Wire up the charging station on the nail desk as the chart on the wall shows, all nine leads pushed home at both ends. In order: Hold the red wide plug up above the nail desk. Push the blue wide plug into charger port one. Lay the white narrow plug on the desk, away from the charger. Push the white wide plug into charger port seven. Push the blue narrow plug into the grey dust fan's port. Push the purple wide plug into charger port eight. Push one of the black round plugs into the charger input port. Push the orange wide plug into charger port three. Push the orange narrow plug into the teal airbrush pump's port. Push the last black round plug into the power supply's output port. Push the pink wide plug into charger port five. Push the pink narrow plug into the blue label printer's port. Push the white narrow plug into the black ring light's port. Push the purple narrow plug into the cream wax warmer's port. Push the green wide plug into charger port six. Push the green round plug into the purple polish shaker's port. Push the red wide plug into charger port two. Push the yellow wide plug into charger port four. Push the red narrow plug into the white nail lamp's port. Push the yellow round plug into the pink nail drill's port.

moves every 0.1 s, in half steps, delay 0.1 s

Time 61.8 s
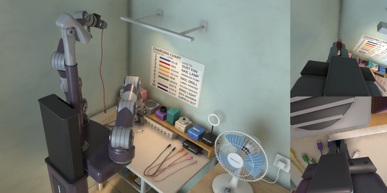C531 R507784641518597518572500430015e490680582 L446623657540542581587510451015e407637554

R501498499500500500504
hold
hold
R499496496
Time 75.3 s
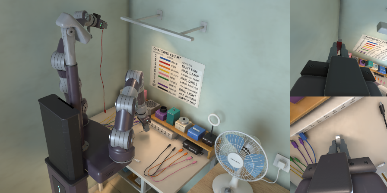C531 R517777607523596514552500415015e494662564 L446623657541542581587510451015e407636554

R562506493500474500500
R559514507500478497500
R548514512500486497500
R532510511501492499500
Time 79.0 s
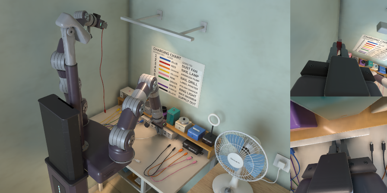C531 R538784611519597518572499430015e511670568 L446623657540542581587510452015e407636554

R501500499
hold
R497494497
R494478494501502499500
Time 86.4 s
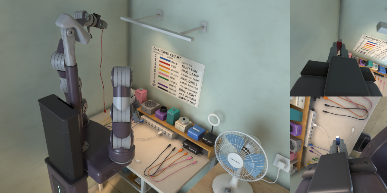C531 R500730570535594502479510403011e481635514 L446623656540542581587510452015e407637554

R511524555499472501500
R513530568498464504500
R515534574498462504500
R515534574499462501500
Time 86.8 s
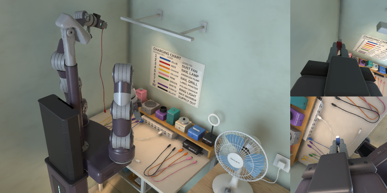C531 R502736582532595506500506400011e482636525 L446623657540542581587510452015e407637554

R514532572499462501500
R515532574499460501500
R515532574499460501500
R514532572499462501500
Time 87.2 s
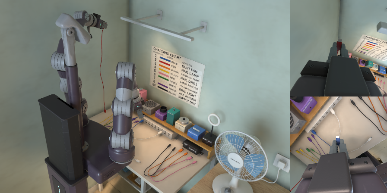C531 R506744598528595511528503404011e484641540 L446623657540542581587510452015e407637554

R515534574499462501500
R518536577499462501500
R523540583499462501500
R526544586497464500500
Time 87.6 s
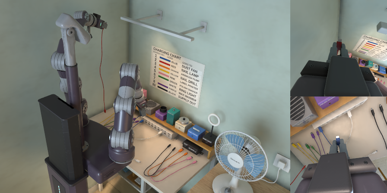C531 R509752615522596515553501415011e488648554 L446623657540542581587510452015e407637554

R528544578499470499500
R524540566501478499500
R519530549501484499500
R512518530500490500500
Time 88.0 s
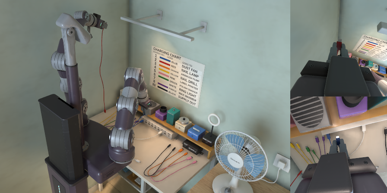C531 R515761631519597517569499428011e492661567 L446623657540542581587510451015e407637554

R505506514
R501500504503498500500
hold
hold
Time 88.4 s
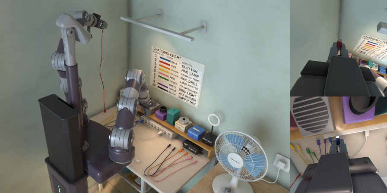C531 R516763634518597518571500430011e494665570 L446623657540542581587510451015e407637554

hold
R500498497
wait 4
R500496497
R499496496
hold
hold
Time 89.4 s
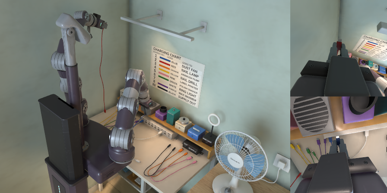C531 R516763634518597518571500430011e494664570 L446623657540542581587510451015e407637554

hold
R486502514
R471504530
R464506540
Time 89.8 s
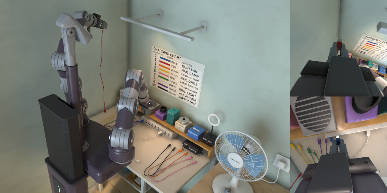C531 R514763636518597518571500430011e493665571 L446623657540542581587510452015e407637554

R464508540
R477512528
R493516515
R501512507
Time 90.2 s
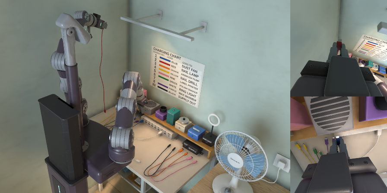C531 R508766643519597518571499430011e489671576 L446623657540542581587510451015e407637554

R504504504
R506500503
R506498503
R504498502
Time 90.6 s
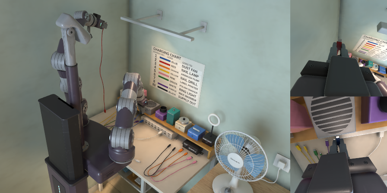C531 R508767645518597518571500430011e490673577 L446623657540542581587510452015e407637554

R506498503
R507498504
R508498506
R507498504
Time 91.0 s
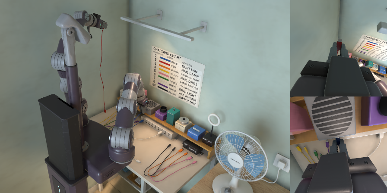C531 R510767646518597518571500430011e490674578 L446623657540542581587510452015e407637554

hold
hold
R508498506
R511500509
R512500510
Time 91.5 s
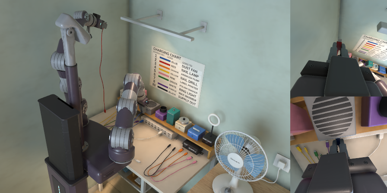C531 R510767646518597518571500430011e491675578 L446623657540542581587510452015e407637554

R512500513
hold
hold
R506500503
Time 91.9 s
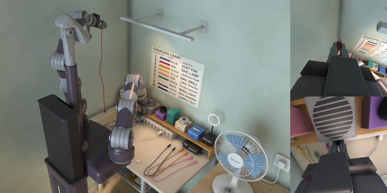C531 R511767647518597517571499430011e491676579 L446623656541542581587510452015e407637554

R501500499
R500500497501500499500
hold
hold
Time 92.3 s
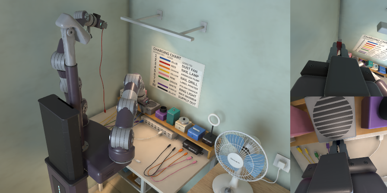C531 R511767647518597518571500430011e491675578 L446623657540542581587510451015e407637554

hold
R501500499500500500510
R501500499500500500504
hold
